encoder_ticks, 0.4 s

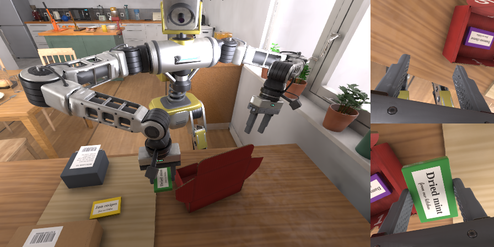R joints 95 52 -107 110 -92 77 -109, 415 -220 117, 0 0 -100, -24 -97 0, 54. L joints 77 53 -74 120 87 -82 66, 398 142 186, 10 -27 -96, -1 -96 27, 60. Torso joints 406. Base. Camera 738 -285 564, -74 32 -59, 39 92 1
3132,2642,829,3301,1004,2921,813,54,2924,2653,1210,3412,3043,1113,2795,60,406,0,0,2048

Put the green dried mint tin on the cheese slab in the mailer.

3123,2473,826,3243,1020,2903,845,52,2928,2653,1213,3412,3047,1110,2796,60,404,0,0,2048
